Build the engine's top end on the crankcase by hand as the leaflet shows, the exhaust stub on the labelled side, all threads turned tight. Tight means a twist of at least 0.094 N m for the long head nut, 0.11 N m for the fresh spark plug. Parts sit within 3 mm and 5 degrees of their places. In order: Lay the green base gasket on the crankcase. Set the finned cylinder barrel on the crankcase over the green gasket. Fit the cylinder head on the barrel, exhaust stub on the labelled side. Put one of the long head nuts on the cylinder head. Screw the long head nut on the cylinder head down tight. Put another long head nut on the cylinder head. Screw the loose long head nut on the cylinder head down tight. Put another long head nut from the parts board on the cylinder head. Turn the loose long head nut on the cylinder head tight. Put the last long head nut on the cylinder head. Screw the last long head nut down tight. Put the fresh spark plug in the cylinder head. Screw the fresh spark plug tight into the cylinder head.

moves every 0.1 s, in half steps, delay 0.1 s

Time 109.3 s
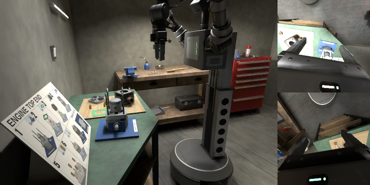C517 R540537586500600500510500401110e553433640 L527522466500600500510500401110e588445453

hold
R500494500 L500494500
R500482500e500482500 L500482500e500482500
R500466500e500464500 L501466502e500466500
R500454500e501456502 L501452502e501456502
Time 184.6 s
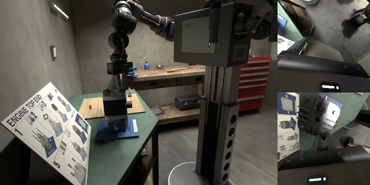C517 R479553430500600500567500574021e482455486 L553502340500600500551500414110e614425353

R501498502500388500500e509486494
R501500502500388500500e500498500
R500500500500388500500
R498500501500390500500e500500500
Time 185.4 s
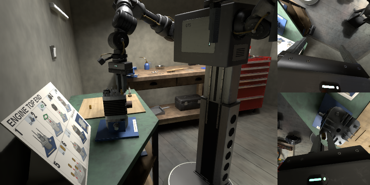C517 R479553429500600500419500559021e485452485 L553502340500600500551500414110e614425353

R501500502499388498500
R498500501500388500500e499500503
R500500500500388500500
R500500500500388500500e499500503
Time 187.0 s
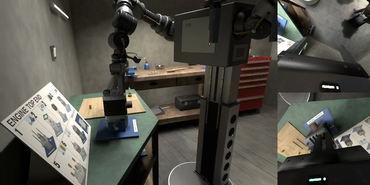C517 R479553429500600500478500403012e484452485 L553502340500600500551500414110e614425353

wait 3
R501500502500548500500
R501500502500594500500
R501500502500610500500
R501498502499610498500
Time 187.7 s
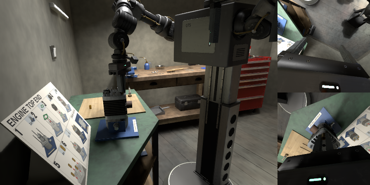C517 R479553429500600500446500416012e483454486 L553502340500600500551500414110e614425353

R501498502499610498500
R501498502500610500500
R501498502500610500500
R501498502500610500500
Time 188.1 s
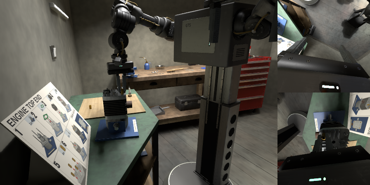C517 R479553429500600500401500484012e479460487 L553502340500600500551500414110e614425353

R501498502500612500500e496508501
R501498502500612500500
R501498502500612500500e502498499
R501498502500612500500e504492499
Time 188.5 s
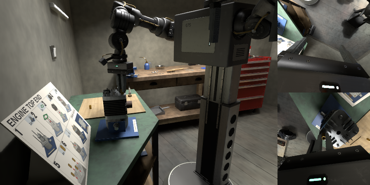C517 R479553429500600500421500562012e478464488 L553502340500600500551500414110e614425353

R501498502500610500500e502494499
R501498502500612500500e499504498
R501498502500610500500e500502500
R501498502500610500500e503496497
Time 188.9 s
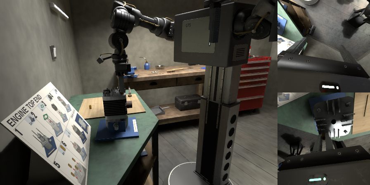C517 R479553429500600500494500600012e478464488 L553502340500600500551500414110e614425353

R501498502500610500500e500498500
R501498502500610500500e500498500
R501498502500612500500e500500500
R501498502500612500500e502496499
